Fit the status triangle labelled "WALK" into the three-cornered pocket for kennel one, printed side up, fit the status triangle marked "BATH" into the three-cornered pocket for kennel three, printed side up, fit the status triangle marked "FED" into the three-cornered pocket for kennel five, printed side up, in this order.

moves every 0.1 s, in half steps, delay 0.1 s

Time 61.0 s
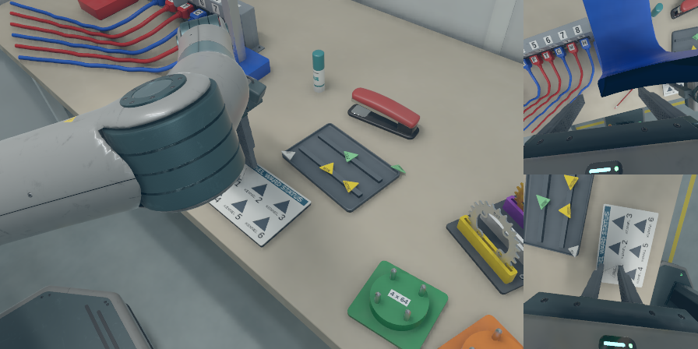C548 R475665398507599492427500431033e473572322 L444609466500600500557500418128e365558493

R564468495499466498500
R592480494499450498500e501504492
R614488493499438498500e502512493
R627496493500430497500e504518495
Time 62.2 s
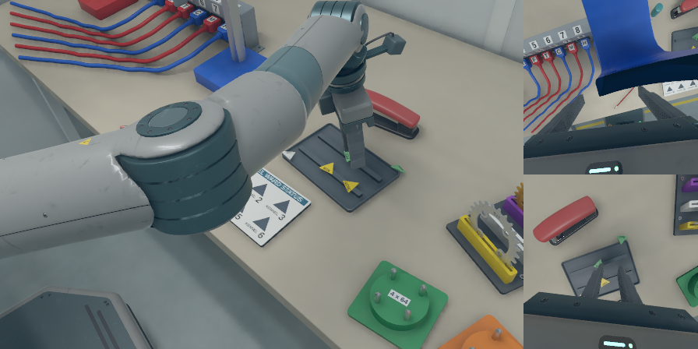C548 R532660395512599504526500403033e474581324 L444609466500600500557500418128e364558493

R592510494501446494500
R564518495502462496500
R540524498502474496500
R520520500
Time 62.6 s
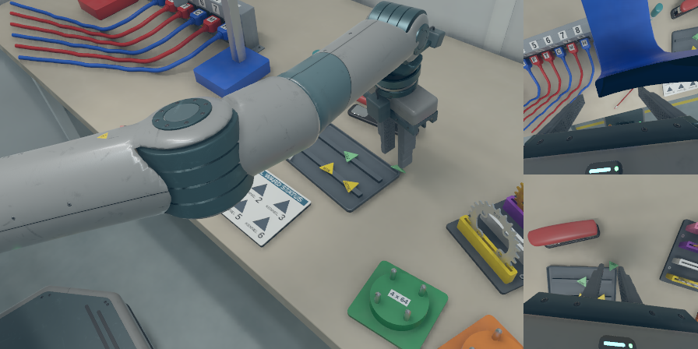C548 R547663394512599508553501415033e474588333 L444609466500600500557500418128e364558493

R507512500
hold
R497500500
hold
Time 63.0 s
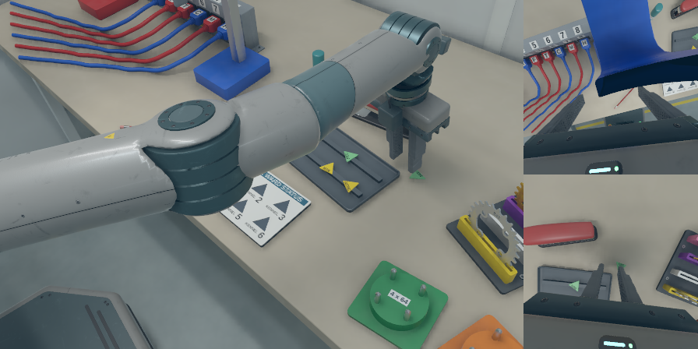C548 R549665394512599509557501418033e473589334 L444609466500600500557500418128e364558493

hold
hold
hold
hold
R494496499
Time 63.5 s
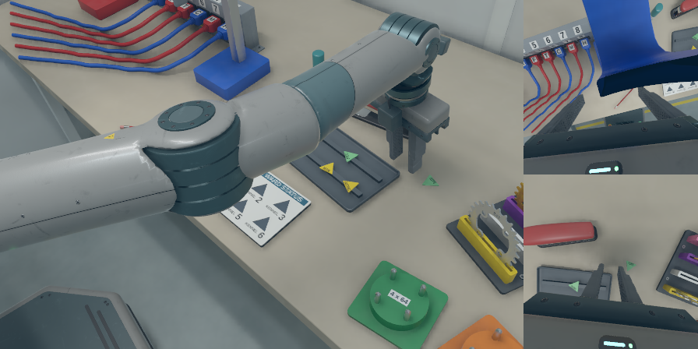C548 R549665394513599509557500418033e473589334 L444609466500600500557500418128e364558493

hold
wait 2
R500496497499502498467
R504496495500504497500
R514496489502510496500
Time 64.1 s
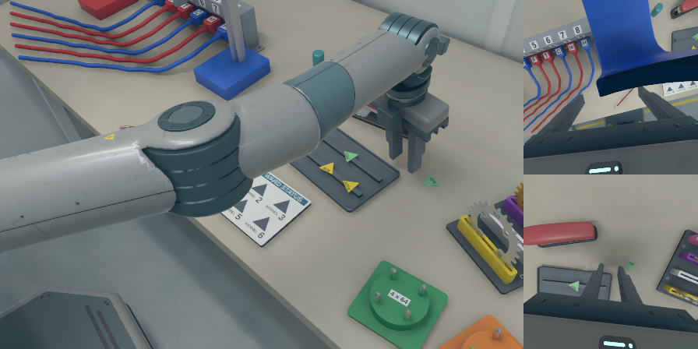C548 R549665394513599509556500417018e473589334 L444609466500600500557500418128e364558493

R524496485505516494500
R538498477506524491500
R546500471506528488500
R546504471505528486500
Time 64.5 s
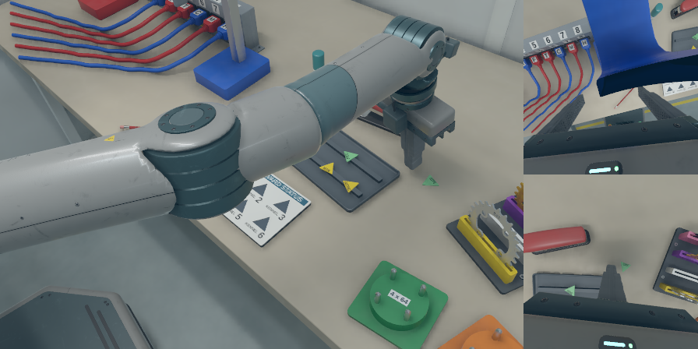C548 R554665391518598510548500412000e474590333 L444609466500600500557500418128e364558493

R538508477504524489500
R525512484503518490500
R517516490502512493500
R506516495
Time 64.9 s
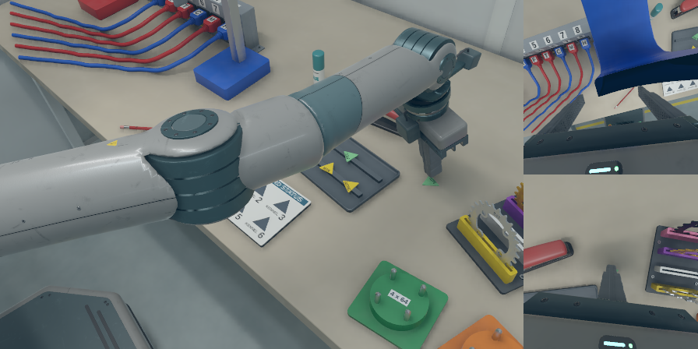C548 R561667387525596509535500407000e474592333 L444609466500600500557500418128e364558493

R500514497
R497508500
R496506498
hold
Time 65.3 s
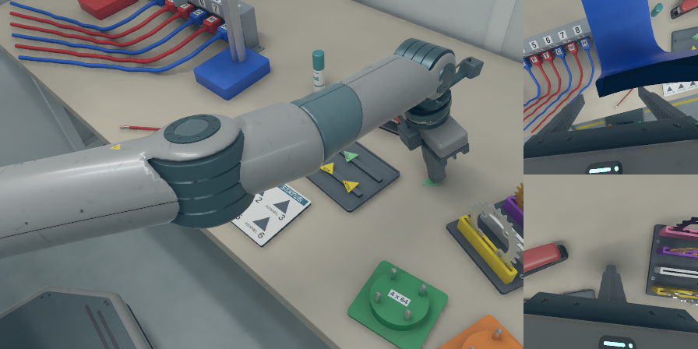C548 R562670387526596509534500406000e474593333 L444609466500600500557500418128e364558493

hold
hold
R493504498
R489504496
R483504490
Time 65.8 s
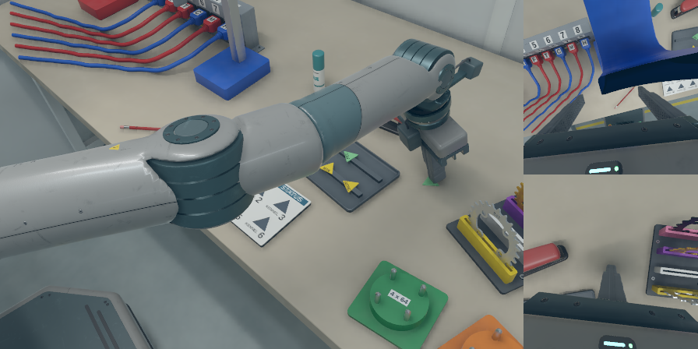C548 R562670387526596510534500406000e474593332 L444609466500600500557500418128e365558493

R478504487
R470504480
R465504476
R461504474
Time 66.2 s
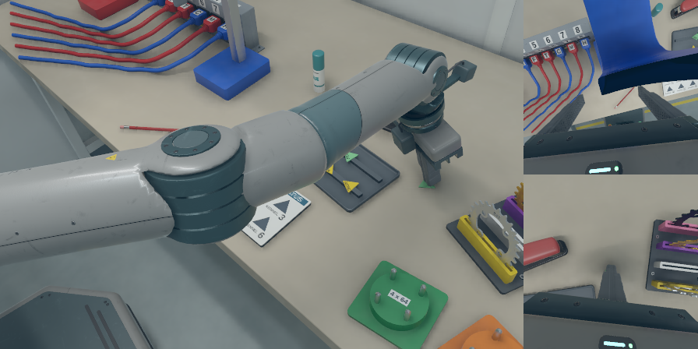C548 R558669384527596510534500406000e475591324 L444609466500600500557500418128e365558493

R460504472e500484450
R460504472
R460504472
R465504476
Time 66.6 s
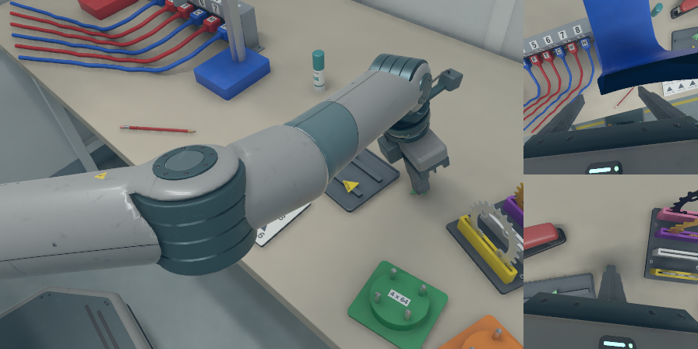C548 R552669380527596510534500406000e475587314 L444609466500600500557500418128e365558493

R469504481
R477504485
R483504490
hold
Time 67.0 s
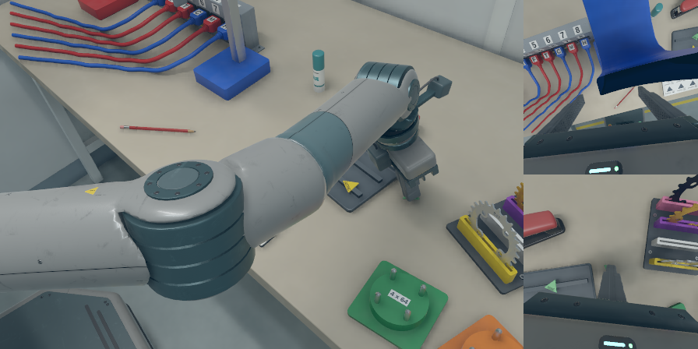C548 R548670378527596510534500406000e475586309 L444609466500600500557500418128e365558493

R495502496
R496494498
R496484498
R497472500
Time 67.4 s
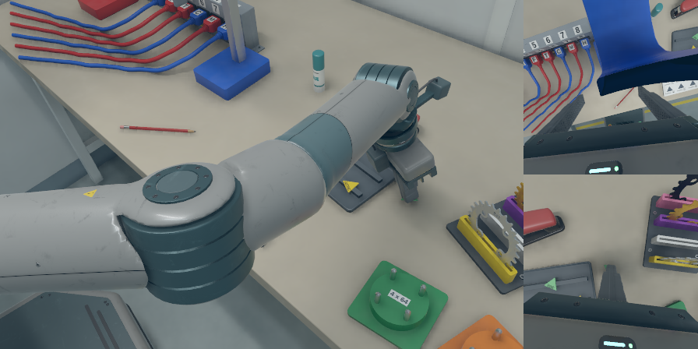C548 R548669377526596509534500406000e474586308 L444609466500600500557500418128e365558493

R498466501500504503500
R501472502497526512500
R504484502493550525535
R498492504495566534500
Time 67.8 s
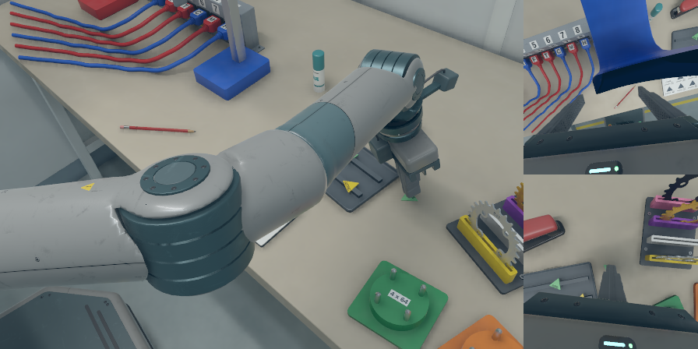C548 R549665377521598505522501402016e475584314 L444609466500600500557500418128e364558493

R488500507497572537500
R479500505501568534500
R481500504499546523500
hold
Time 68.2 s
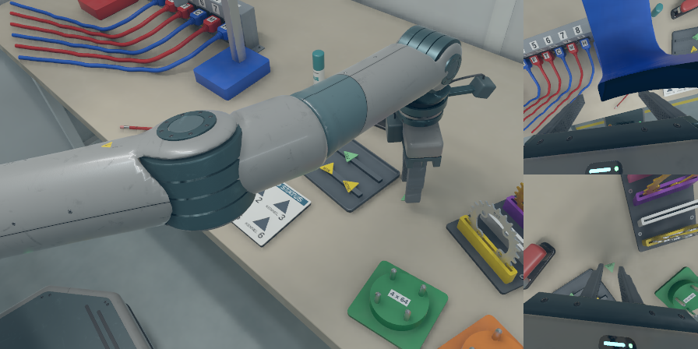C548 R547665378501600500484501401035e474589331 L444609466500600500557500418128e365558493

hold
R494498499500502500500
hold
hold
hold
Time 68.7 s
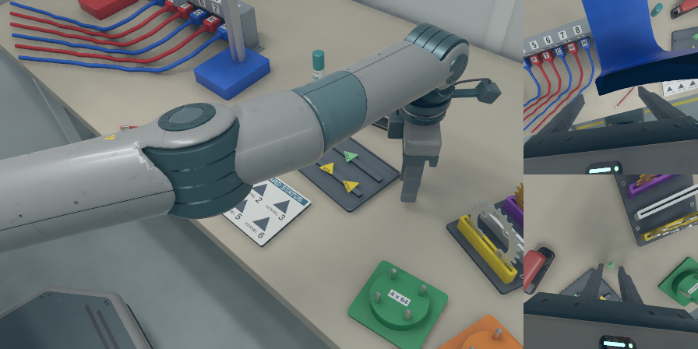C548 R547666378500600500481500402035e474589333 L444609466500600500557500418128e364558493

R496500501500498500500
R497504502500496500500
R498512504
R496518505500496500500
R495520504
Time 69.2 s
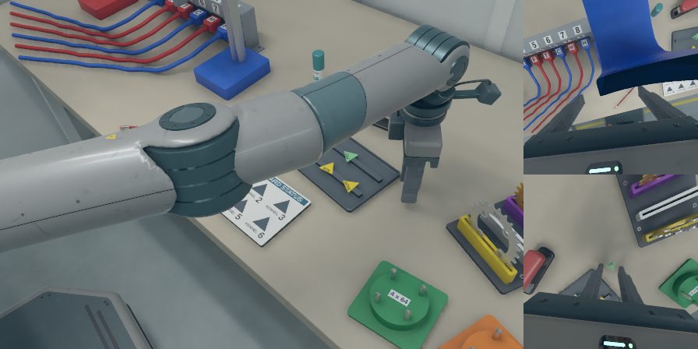C548 R547667379500600500482500402035e473591335 L444609466500600500557500418128e364558493

R494518502
R494512499499498498500
R496506498
hold
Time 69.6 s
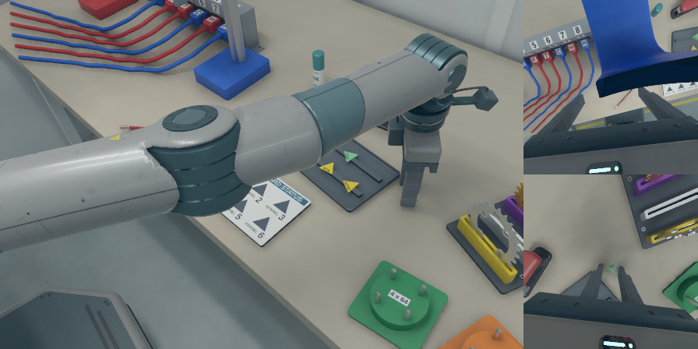C548 R547671379500600500484500401035e473593336 L444609466500600500557500418128e364558493

hold
R494498499
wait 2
R494496499
hold
R494494499
R494494499500500500487
hold
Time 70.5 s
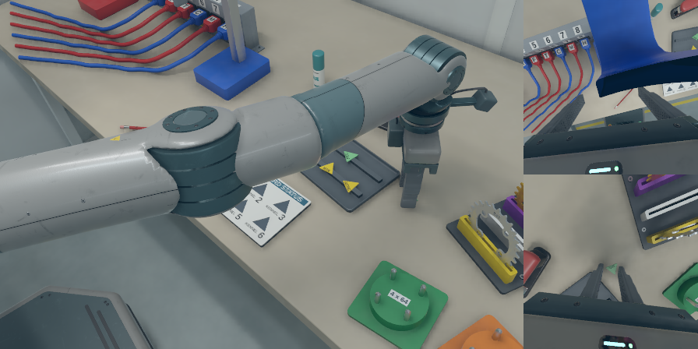C548 R547671379500600500484500401035e473593336 L444609466500600500557500418128e364558493

hold
hold
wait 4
R493498498
hold
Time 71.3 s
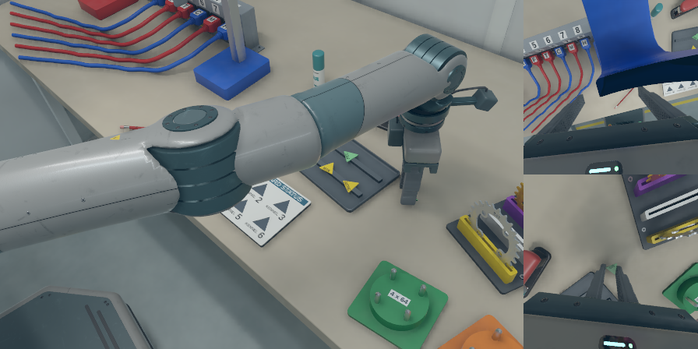C548 R547671379500600500484500401024e473593336 L444609466500600500557500418128e364558493

hold
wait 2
R494488499
R494478499
R489460498500506500500
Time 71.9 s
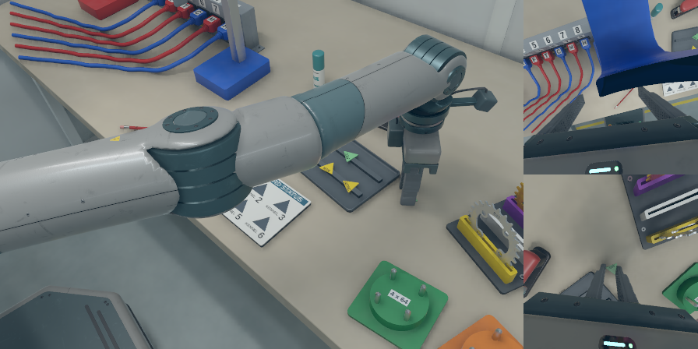C548 R547670379500600500484500401024e473592336 L444609466500600500557500418128e364558493

R483448497500514500500
R473450497500530500500
R463460497500546500500
R450476497500568500500
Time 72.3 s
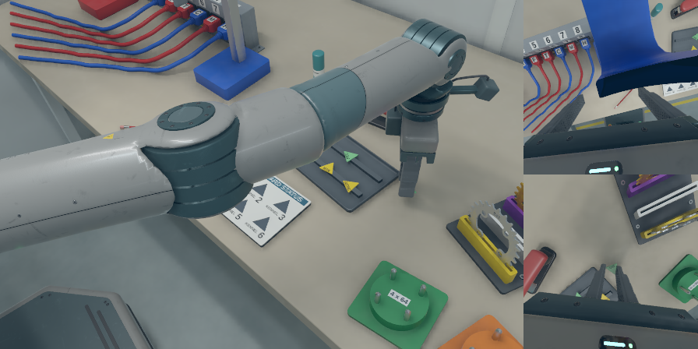C548 R545663379500600500473500404024e474586329 L444609466500600500557500418128e364558493

R440486497500584500500e502468442
R432494495500592500500
R429496498501596502500
R428498496501598502500
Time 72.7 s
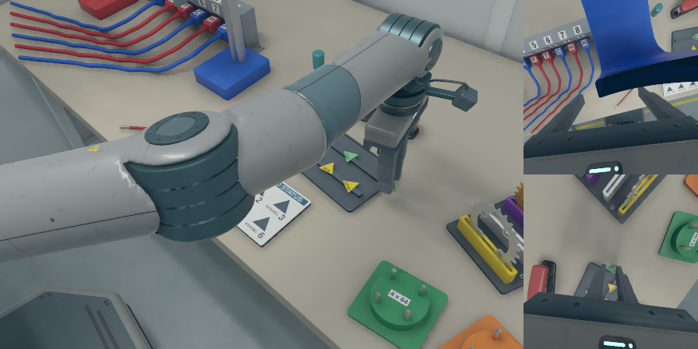C548 R535661378501600499432500426024e474580317 L444609466500600500557500418128e364558493

R430498497501598502500
R430496497501598502500
R430498497501598502500
R430496497500600500500e493478468
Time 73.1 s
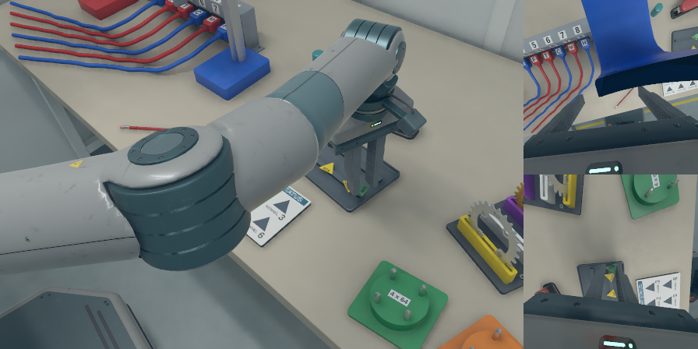C548 R524661378500600500403500475024e474577309 L444609466500600500557500418128e365558493

R430498497500600500500e494476475
R430496497500598500500e493476478
R430498497501598502500e495482479
R430496497501598502500e494480482
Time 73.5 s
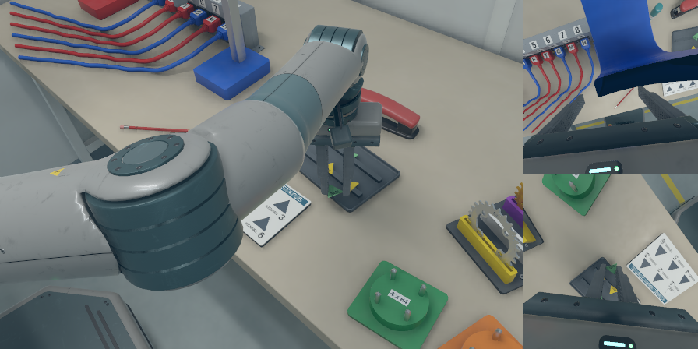C548 R513661377501600500405501531024e472572303 L444609466500600500557500418128e365558493

R430498497501598502500
R430496497500598500500
R432498495498596501500
R439504498501586502500
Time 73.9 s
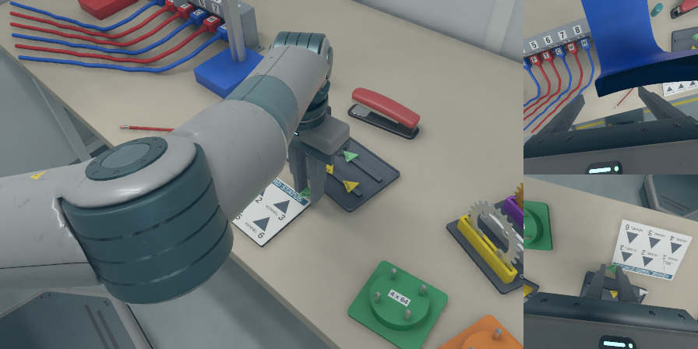C548 R502661377501600500437500578024e471569300 L444609466500600500557500418128e365558493

R449514498501572502500
R463526497500552500500
R474534499498534501500
R484530499498518501500
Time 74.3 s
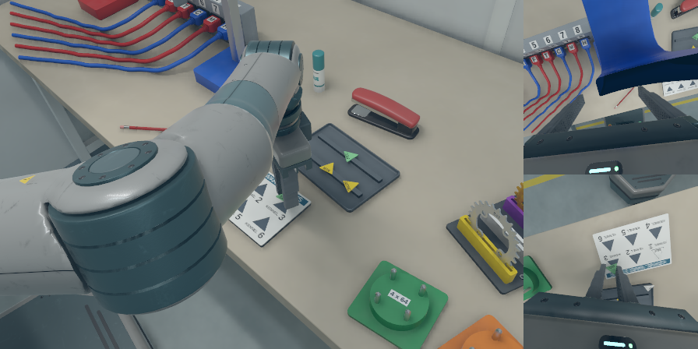C548 R494664376500600500473500596024e471569299 L444609466500600500557500418128e365558493

R493520500
hold
hold
R497500500
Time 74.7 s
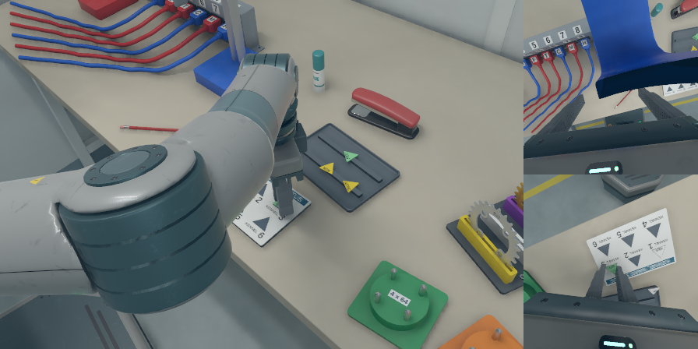C548 R493668376500600500478500598024e471570299 L444609466500600500557500418128e365558493

hold
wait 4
R498496501
R500498503
Re501496512
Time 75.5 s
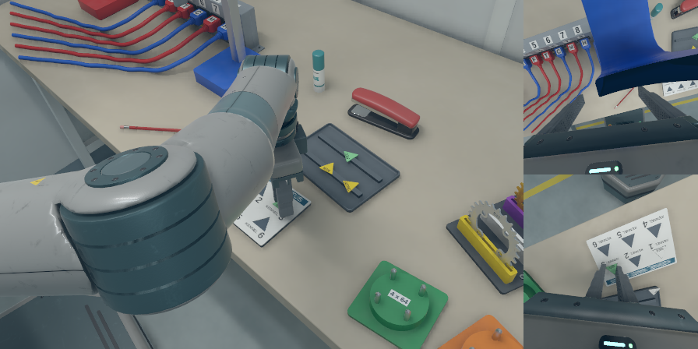C548 R493668376500600500478500597024e471570299 L444609466500600500557500418128e365558493

R498498501
hold
hold
hold
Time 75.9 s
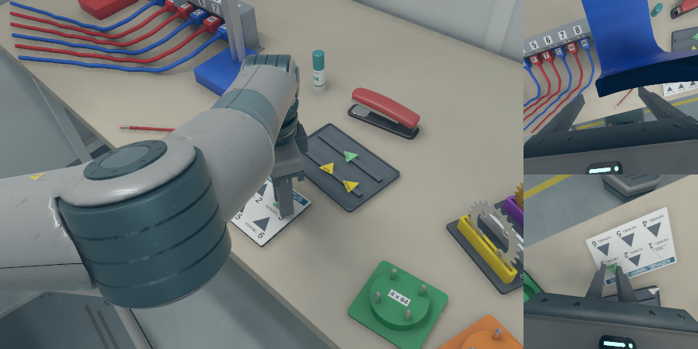C548 R493668376500600500478500597024e471570300 L444609466500600500557500418128e365558493

hold
R500500500502502499500
R500502500
hold
R497502500500500500500
hold
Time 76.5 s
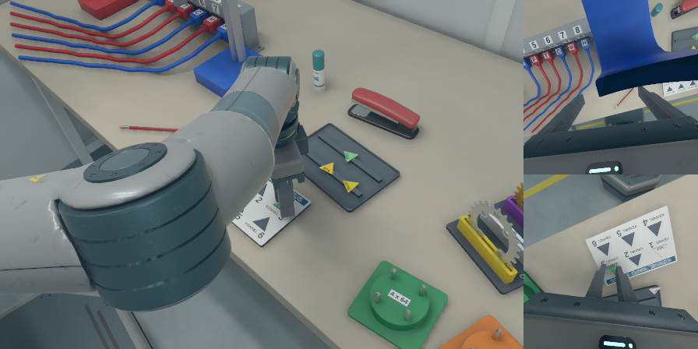C548 R493668376500600500479500598024e471570299 L444609466500600500557500418128e365558493

hold
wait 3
R497498502
R497498502500500500509
hold
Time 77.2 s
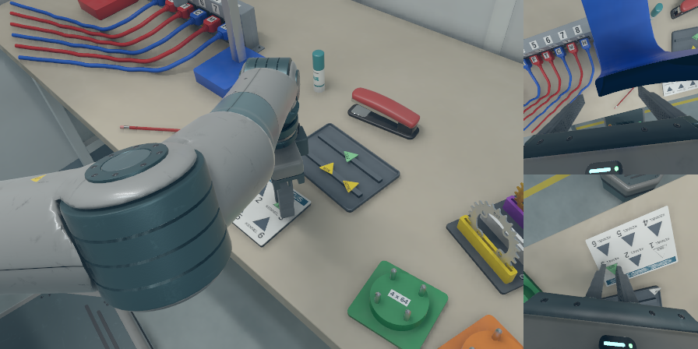C548 R493669376500600500478500598030e471570300 L444609466500600500557500418128e365558493

hold
R497496500
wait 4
R497492500
R498482501
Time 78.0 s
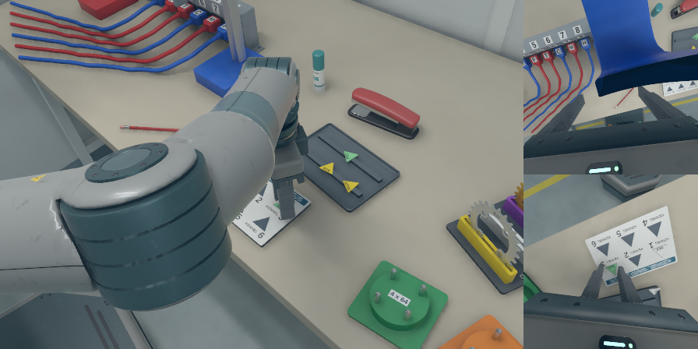C548 R493668376500600500478500598033e471570300 L444609466500600500557500418128e365558493

R498468507498494501500
R499460516498486504500
R499460533494474509500
R501468549492460513500
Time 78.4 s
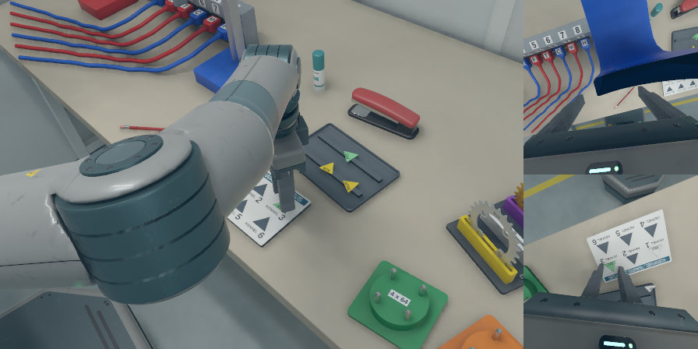C548 R493663379498600499472500596033e471568302 L444609466500600500557500418128e365558493

R504480569493442520500
R504490586492428526500
R505496598496420528500
R502500600500418527500
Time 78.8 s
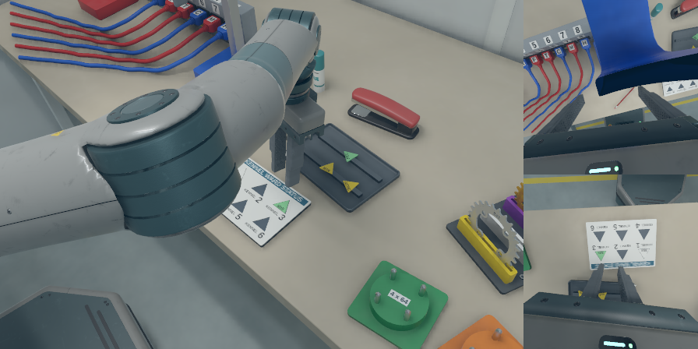C548 R495661392486599491438498579033e473572321 L444609466500600500557500418128e365558493

R501504589504426522500
R501508572506438515500
R501514552506456508500
R499520533505472504500
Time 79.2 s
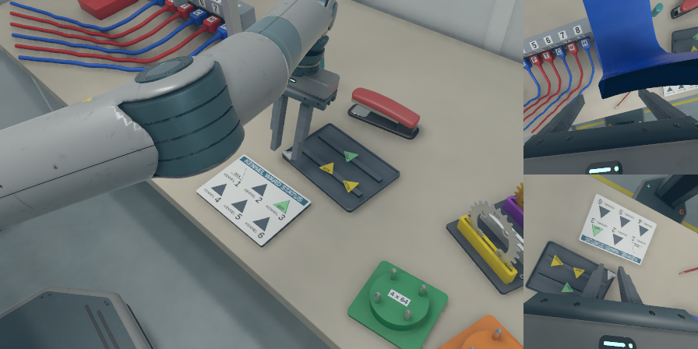C548 R496662405479597487414488550033e472579339 L444609466500600500557500418128e364558493

R500516517504484502500
R499510506
R500504503
hold
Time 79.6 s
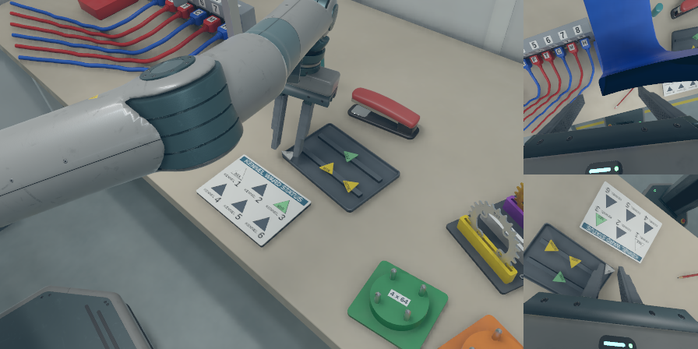C548 R496665407479597487411486544033e471581342 L444609466500600500557500418128e364558493

hold
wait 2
R496500498
R496502498
R495508496
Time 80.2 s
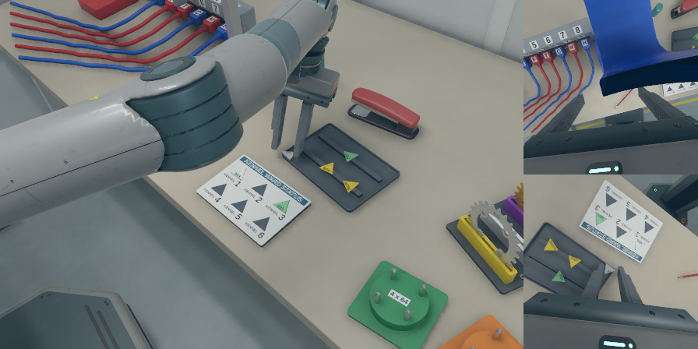C548 R496665407479597487411486544033e471581342 L444609466500600500557500418128e364558493

R495512496499502498500 L497498500
R495514496
R496512498
R496508498
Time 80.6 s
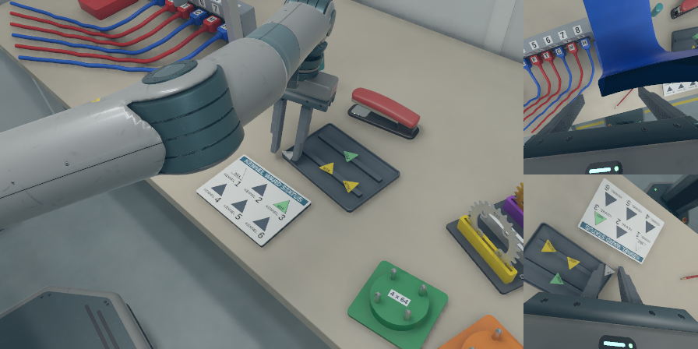C548 R495668407479597487411487544033e471582342 L444609466500600500557500418128e364558493

R496504498
R496502498
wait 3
R497498500
hold
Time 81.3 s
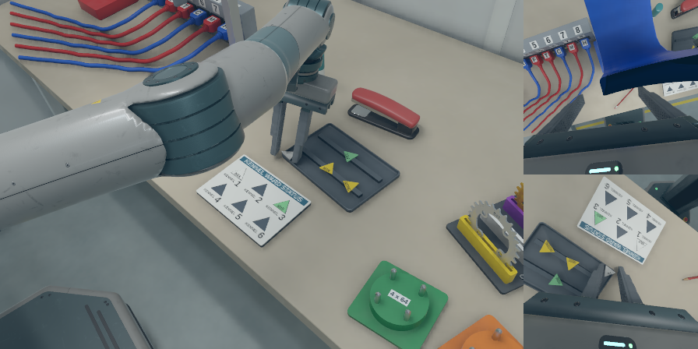C548 R495668407479597487411487544033e472582341 L444609466500600500557500418128e364558493

hold
R497496500501500502489
hold
hold
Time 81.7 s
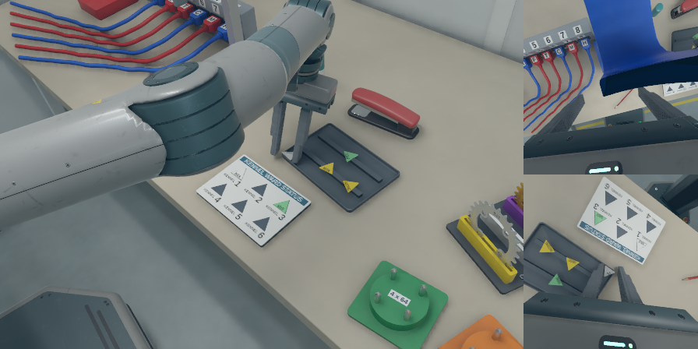C548 R495668407479597487411487544022e472583341 L444609466500600500557500418128e364558493

R499498498
hold
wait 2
R497494500
R497488500500500497504
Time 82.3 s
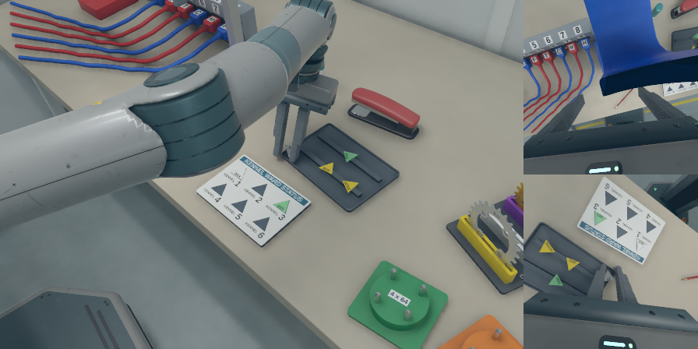C548 R495668407479597487411486544022e472583341 L444609466500600500557500418128e364558493

R500482503502506493500e498482501
R500476507505516486504e500472490
R502478513509534476500
R503484518514546465500
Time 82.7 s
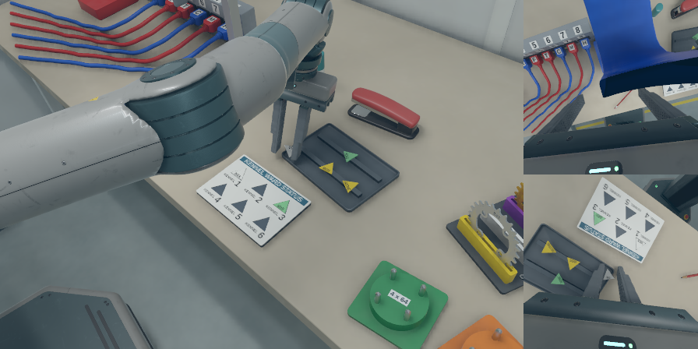C548 R495666408483598489413490549030e472578338 L444609466500600500557500418128e364558493

R503494515513546468500
R502500513512534476500
R502500509508520487500
hold
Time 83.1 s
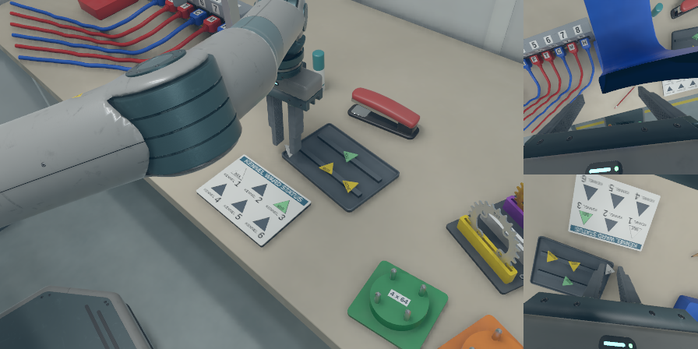C548 R496665410498600499427500568030e472573333 L444609466500600500557500418128e364558493

R498498501
R497498500
hold
hold
hold
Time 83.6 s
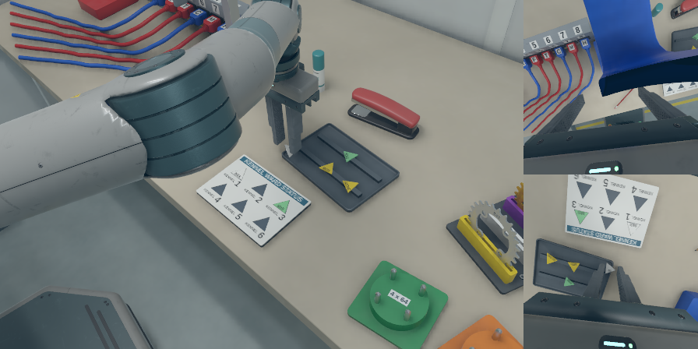C548 R496665411500600500428500569030e472573333 L444609466500600500557500418128e364558493

R497502500
R497506500
R496512498500498500500
R496516498
R496518498
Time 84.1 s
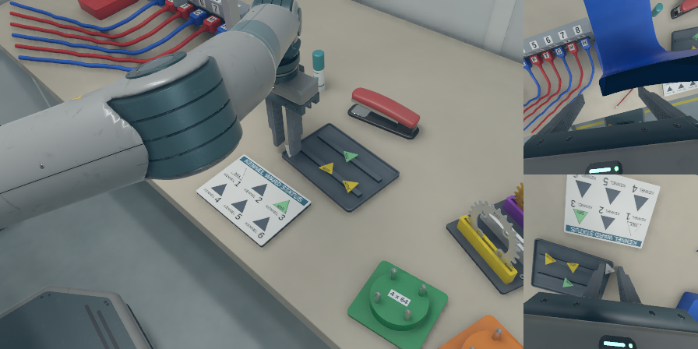C548 R496667411500600500428500569030e472574333 L444609466500600500557500418128e364558493

R497518500
R497514500
hold
hold
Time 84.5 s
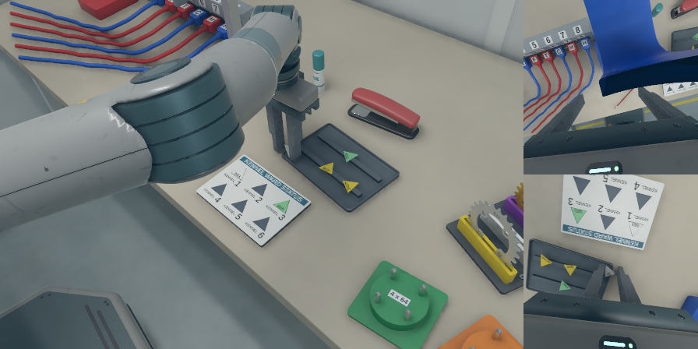C548 R496670411500600499428500569031e472576333 L444609466500600500557500418128e364558493

hold
hold
R499500498
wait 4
R499498498
R499498498500500500494
hold
hold
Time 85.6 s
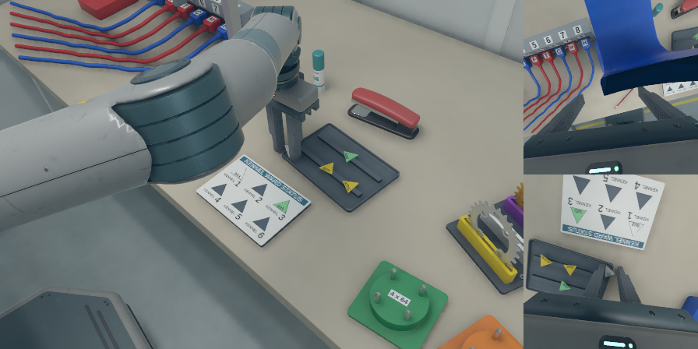C548 R496670410500600500427500569024e472576333 L444609466500600500557500418128e364558493

hold
R497498500502500499497
hold
hold
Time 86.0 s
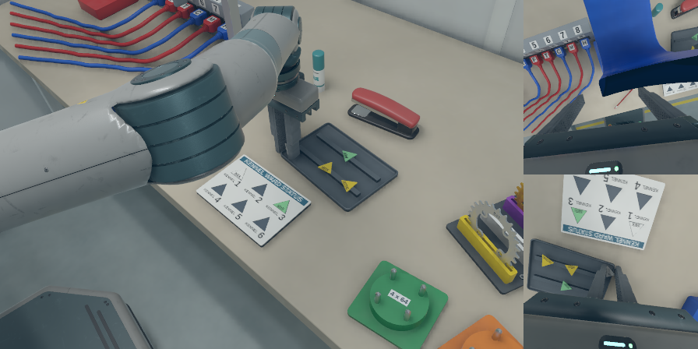C548 R496670410500600500427500569021e472575332 L444609466500600500557500418128e364558493

hold
R497498500500500500513
R497496500
R497494500
